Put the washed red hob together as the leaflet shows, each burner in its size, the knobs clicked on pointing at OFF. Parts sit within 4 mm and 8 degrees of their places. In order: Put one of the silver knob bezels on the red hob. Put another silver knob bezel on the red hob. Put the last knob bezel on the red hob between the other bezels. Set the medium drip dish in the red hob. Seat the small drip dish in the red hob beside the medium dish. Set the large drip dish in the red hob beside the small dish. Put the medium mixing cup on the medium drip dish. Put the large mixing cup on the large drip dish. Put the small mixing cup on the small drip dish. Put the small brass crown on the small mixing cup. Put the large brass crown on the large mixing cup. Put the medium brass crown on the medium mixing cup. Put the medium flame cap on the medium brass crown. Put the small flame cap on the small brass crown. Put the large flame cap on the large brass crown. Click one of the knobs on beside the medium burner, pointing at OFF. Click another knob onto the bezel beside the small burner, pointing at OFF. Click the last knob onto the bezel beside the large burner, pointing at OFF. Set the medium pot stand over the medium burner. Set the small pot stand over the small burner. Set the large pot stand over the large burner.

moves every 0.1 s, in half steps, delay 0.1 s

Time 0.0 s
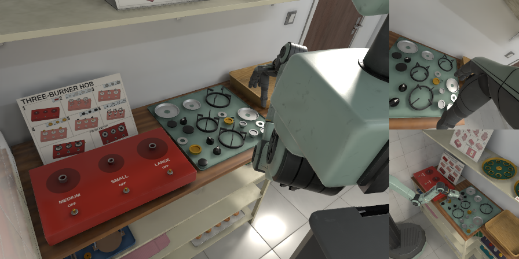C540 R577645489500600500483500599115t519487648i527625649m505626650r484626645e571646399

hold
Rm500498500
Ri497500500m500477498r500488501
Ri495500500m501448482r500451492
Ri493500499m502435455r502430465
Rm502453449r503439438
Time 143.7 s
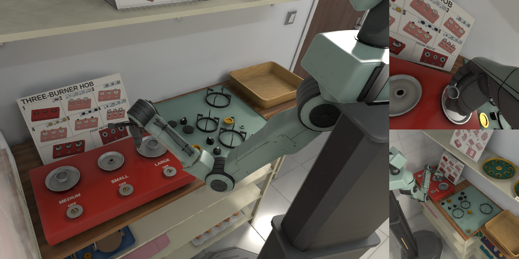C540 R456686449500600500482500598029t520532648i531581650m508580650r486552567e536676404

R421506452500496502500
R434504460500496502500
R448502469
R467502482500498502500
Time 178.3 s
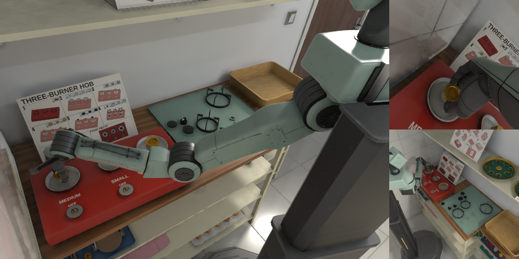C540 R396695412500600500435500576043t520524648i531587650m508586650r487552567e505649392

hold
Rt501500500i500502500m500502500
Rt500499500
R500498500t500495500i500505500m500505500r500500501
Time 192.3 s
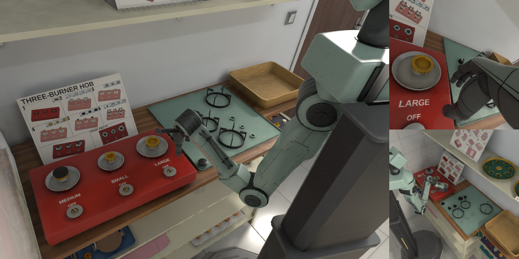C540 R502694454499600500499500600060t520517649i531596650m508596650r487548580e572688398

R587542513500520498500
R575542510500518498500
R558538505500514498500
R542528504502510498500
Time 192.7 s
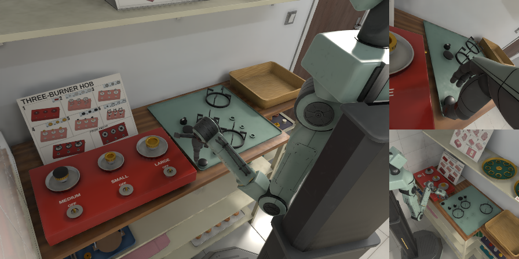C540 R522704457499600499515501599060t520517649i531596650m508596650r487548580e587689392

R522514501502506500500
R506504500
hold
hold
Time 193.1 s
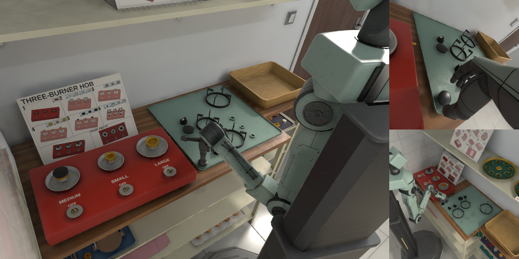C540 R528707457499600500520500598060t520517649i531596650m508596650r487548580e593689389

R498524502t500502500i500497500m500498500
R498544502t500505500i500494500m500495500
R500542500m500495500
R502530498t500506499i499496499m500497499
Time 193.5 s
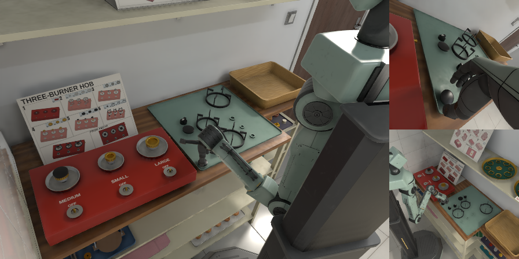C540 R527712458500600500520500598056t520518649i531593651m508594650r487548580e594689388

R500522498t501521496i499489498m500490497r500501497
R500514500t500501500i500500499m500499500r500501500
R500506502i500503500r500500501
Rt499491502i500505501m500504502
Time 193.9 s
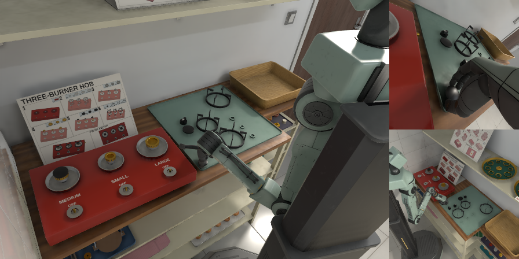C540 R527718458500600500520500598037t520530647i531586649m508587648r487549578e596689387

hold
hold
Rt500501500i500498500m500498500
Rt500505500i500494500m500494500
Rt500506500
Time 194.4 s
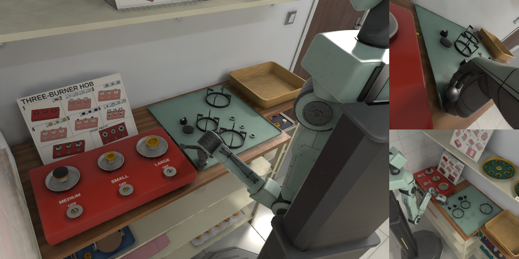C540 R527718458500600500520500598046t519525649i531590650m508590650r487548580e596689387

Ri500494500m500494500
Rt500500499i500494500m500499500
R500502500t500501499i500499499m500498499
Rt501507499i500498499m500497499r500500499
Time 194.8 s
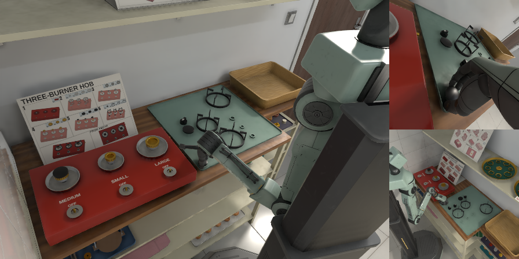C540 R527718458500600500520500598038t519527649i531584650m508585651r487548580e596689387

Rt501513498i499497499m500495498r500500496
R500498500t501516497i499494499m500494498
R496482500t501514497r500500496
R490462499500496500500m500493498r500500497
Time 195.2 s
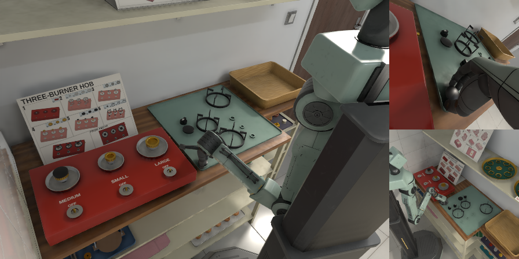C540 R527718458500600500520500598036t520529649i531584650m508584650r487548577e596689387

R474446493500492500500r500500497
R457436488500488500500r500500497
R439432487500484500500r500501497
R427436486500482498500
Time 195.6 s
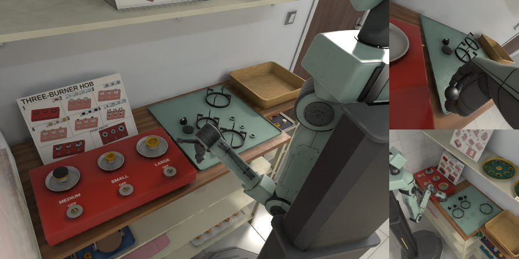C540 R522707456499600500514500599036t520529648i531584650m508584650r487548573e590689391

R417448483498478498500r500501497
R411460479498478500500
R407468477500480502500r500501497
R407470477500480502500
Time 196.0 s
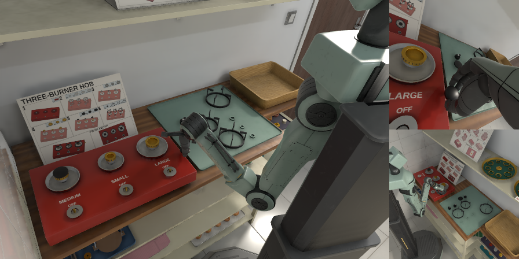C540 R504695452500600500499500600035t520529648i531584650m508584650r487550570e573689397

R407470479498482500500
R405472479498484500500r500502499
R403480479500484502500
R403486477500486502500
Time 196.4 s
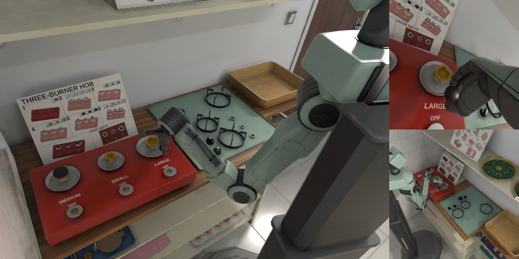C540 R483688447501600500485500599035t520529648i531584650m508584650r487551568e556684401

R403486477500488502500
R403488477500490502500
R403490477500492502500
R405490477500494502500
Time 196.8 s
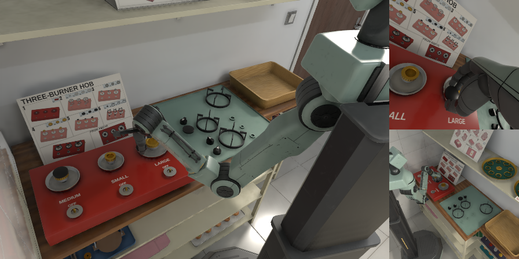C540 R460685442501600500475500597035t520529648i531584650m508584650r487552567e540678401

R411490481500496504500
R421490482498496504500
R437492485
R453494491
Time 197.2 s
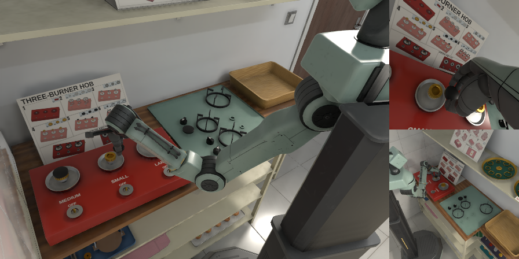C540 R440683437501600500472500596035t520529648i531584650m508584650r487552567e526670400

R476498495
hold
hold
hold
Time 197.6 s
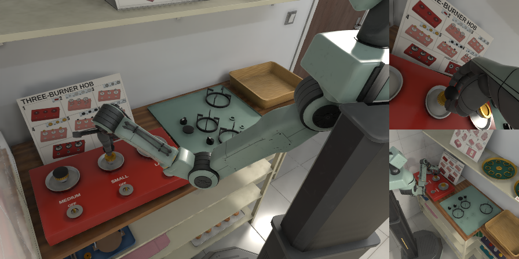C540 R434683436500600500471500596035t520529648i531584650m509584650r487552567e522666400

hold
hold
R500526500
R500548500
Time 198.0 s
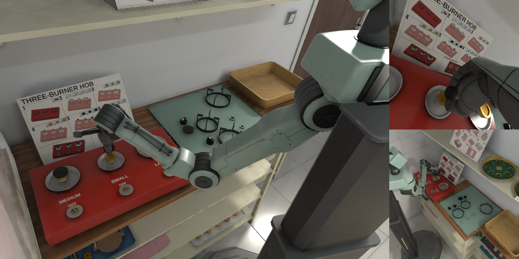C540 R434683436500600500471500596035t520529648i531584650m509584650r487552567e522667400

R500542500
R500524500
R500514500
R500508500
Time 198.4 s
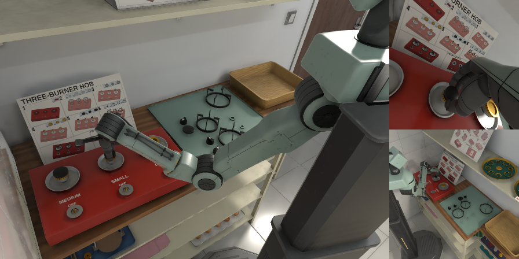C540 R434691436500600500471500596035t520529648i531584650m509584650r487552567e525669399

hold
hold
Rt500509498i500495499m500495499
Rt500503500i500498500m500498500
R500498498t500499500i500501500m500501500
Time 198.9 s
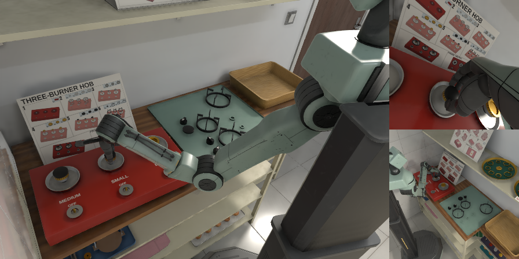C540 R434692436499600500471500596035t520529648i531584650m509584650r487552567e525669399

hold
R500500500i500501500m500501500
Rt500499500i500501500m500501500
Rt500497500i500503500m500503500
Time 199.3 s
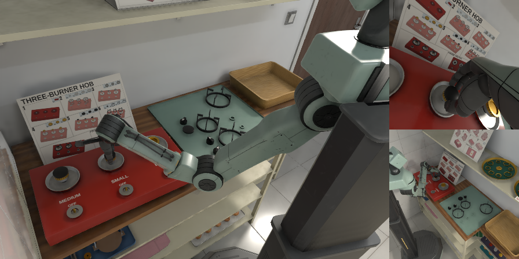C540 R434692436500600500471500596039t519527649i531585650m509586650r487552567e525669399

R502496502t500493500i500507500m500507500r500498504
R506482506500498500500t500490500i500509500m500509500r500497507
R515470513500496500500t500489500i500511500m500510500r500497508
R534476534500490500500t500490500i500509500m500509500r500498507
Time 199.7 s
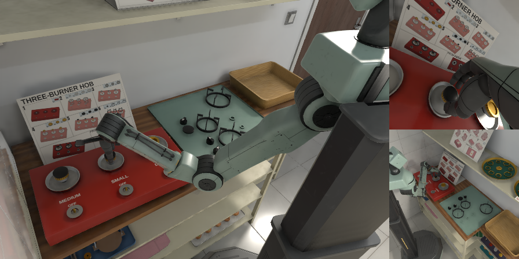C540 R434690436500600500471500596051t519521649i531592650m509592650r487550571e525669400

R555488553500482500500r500499505
R570498568500478500500r500500504
R576502574500478500500
R576504576500478498500
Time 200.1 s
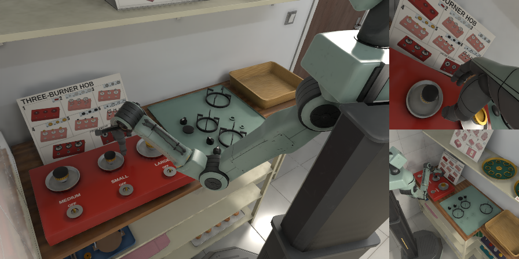C540 R445687447499600500459500591070t519512649i531600650m509601650r487548578e534674405

R574504574500476498500
R576504574500476500500
R576504576500476500500
R576510574500478500500
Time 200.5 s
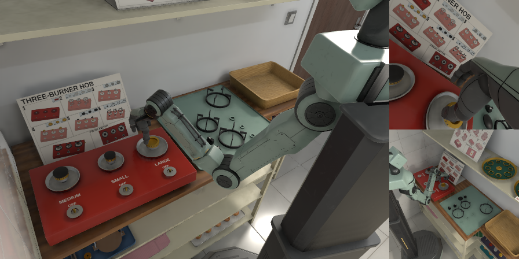C540 R462688464500600499443500582070t519511649i531600650m509601650r487549579e547680411

R574518574502478500500
R574528572502478500500
R572534570500478500500
R572536570500478500500
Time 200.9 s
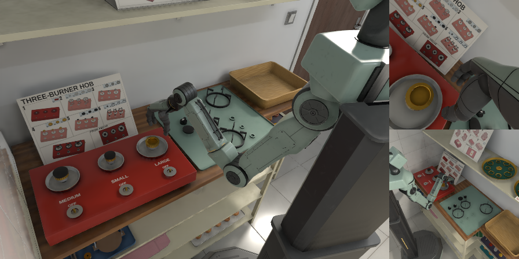C540 R479692481500600500429500570070t519511649i531600650m509601650r487549579e558683417

R572536572500478500500
R572536570502478500500
R570536568502480498500
R566532565500480498500
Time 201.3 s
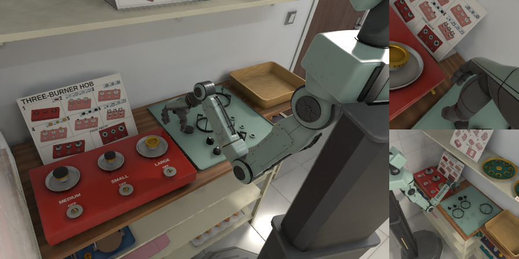C540 R495700496499600500418500557070t519511649i531600650m509601650r487549579e566683421

R559528559500482500500
R547524548502486500500
R534518534502490500500
R519508517
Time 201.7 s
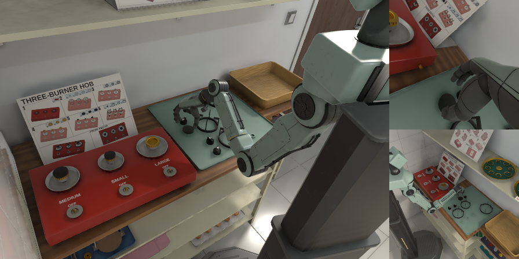C540 R508706509500600500411500545070t519511649i531600650m509601650r487549579e570682428

hold
R500500500500500498500
hold
hold
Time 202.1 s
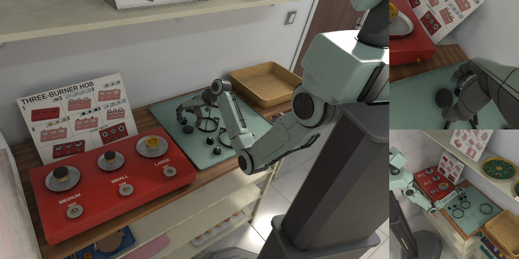C540 R511707512500600500410500543070t519511649i531600650m509601650r487549579e571681429

R500522500
R500544500
R500544500
R500530500
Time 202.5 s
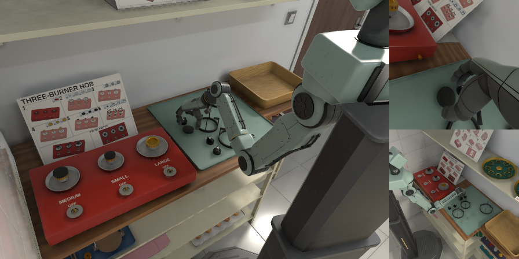C540 R511712512500600500410500543070t519511649i531600650m509601650r487549579e571682428

R500520500
R500514498
hold
R500502500
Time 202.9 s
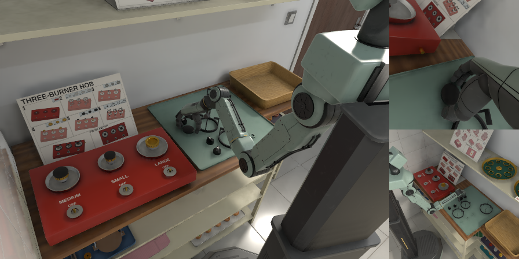C540 R510718512500600500410500543070t519511649i531600650m509601650r487549579e572682427

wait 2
Rt500503500i500498500m500498500
Rt500506500i500495500m500495500
hold
Rt500505500i500495500m500495500
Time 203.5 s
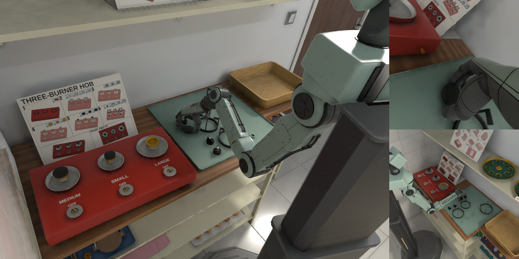C540 R510718512500600500410500543063t519515649i531597650m509598650r487549579e572683427

Rt500504500i500495500m500495500
Rt500504500i500495500m500495500
Ri500494500m500495500
Rt500499500i500499500m500495500
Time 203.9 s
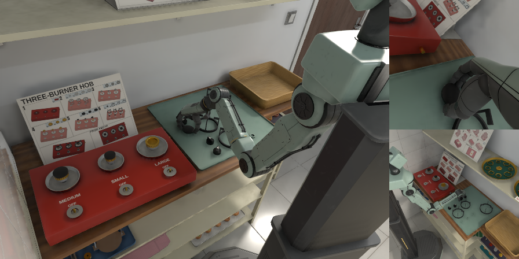C540 R510718512500600500410500543054t519519649i531592650m509592650r487549579e572683427

Rt500503500i499498500m500499500
Rt501509499i499497499m499498499r500500498
Rt501515498i499495499m499496498r500500496
Ri500494499
R500496500i500492499m500493499r500500496
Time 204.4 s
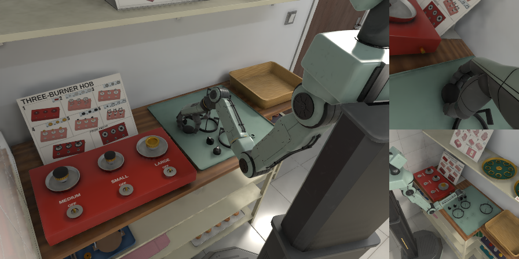C540 R510718512500600500410500543052t520520649i531591650m508591650r487549577e572683427

R500480500r500500497
R496460494i499492499r500500497
R481448475t500513498r500501497
R466446456
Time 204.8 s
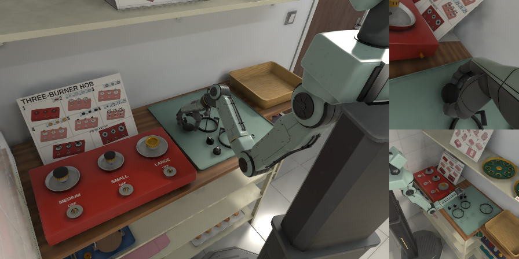C540 R510712511500600500410500543052t520520649i531591650m508591650r487549573e572682427

R455450438i499493499r500501497
R446452429
R442454425r500501497
R444454425
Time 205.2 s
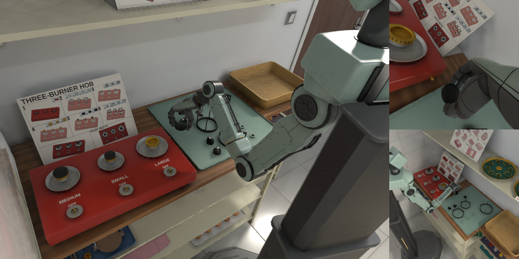C540 R499701496500600501410500543052t519520648i531591650m508591650r487550570e568683423

R444454425
R444456425r500501499
R444456425
R444458425
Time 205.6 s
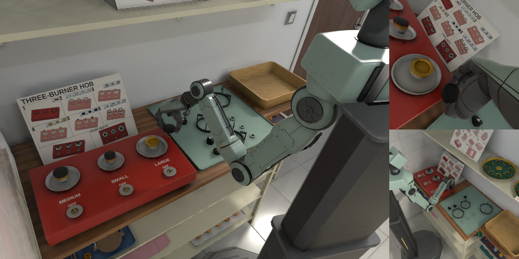C540 R486691479500600500410500543052t519520648i531591650m508591650r487551568e563683419

R446464429
R450472435
R459480448
R472486461
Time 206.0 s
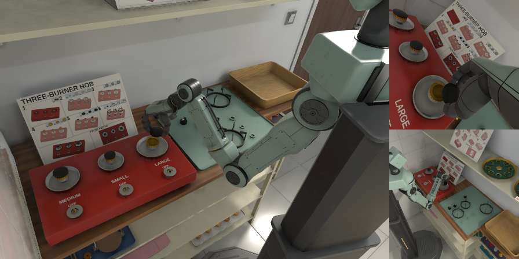C540 R475684464500600500410500543052t519520648i531591650m508591650r487551567e557682416

R485492481
R496496494
hold
hold
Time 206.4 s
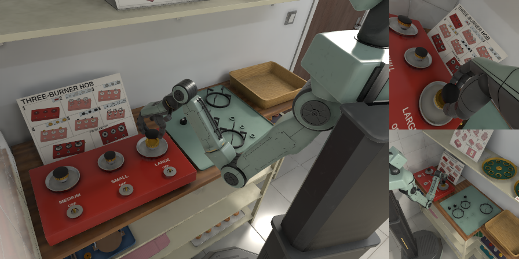C540 R472682460500600500410500543052t519520648i531591650m508591650r487551567e554682415

R500526502
R500550502
R500542500
R500522500
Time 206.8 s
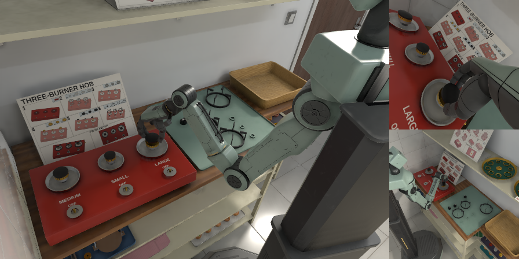C540 R472689460501600500410501543052t519520648i531591650m508591650r487551567e557683413

R500514500
R502510500
hold
hold
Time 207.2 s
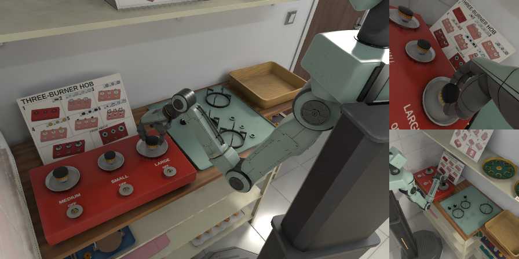C540 R472692461500600500410500543052t519520648i531591650m508591650r487551567e559684412

hold
Rt500507499i500496499m500497499
Rt500501500i500499500m500499500
R500498500t500499500i500501500m500501500
hold
Rt500499500i500501500m500501500
Ri500502500m500502500
Rt500495500i500506500m500506500r500500501
R500498500t500494500i500507500m500507500r500498506
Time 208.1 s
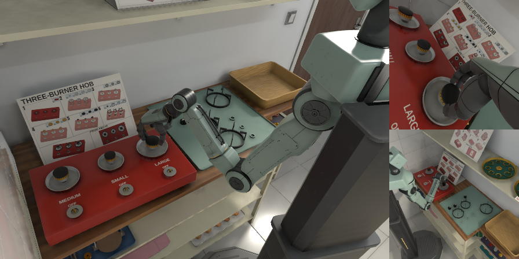C540 R472692461500600500410500543057t519517649i531593650m508593650r487551567e559684412

R500490500t500496500r500497508
R500480500r500497508
R500474500r500499506
R500476498t501500500r500500504
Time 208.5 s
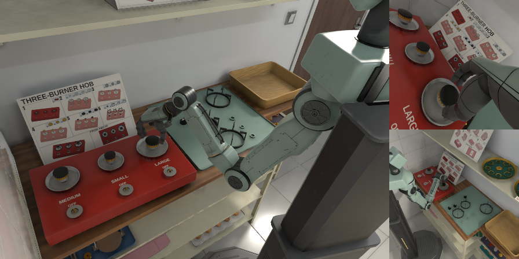C540 R472689461500600500410500543067t519513649i531599650m508600650r487548576e558683412

R500484500r500500503
hold
R500500500r500500501
hold
R500500500
